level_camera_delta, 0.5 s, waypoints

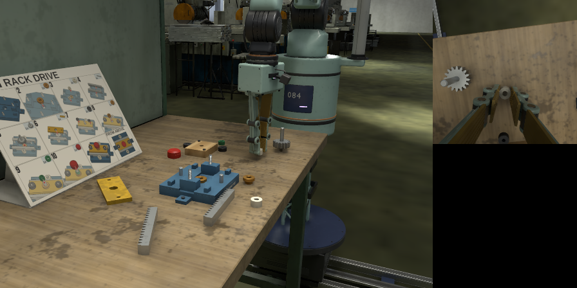R 129 359 1153, 0 100 0, -63 0 -78, 25. Base. Camera 401, 0 30 96, 100 -1 0

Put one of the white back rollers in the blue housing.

R373432378500515500490 B500500500
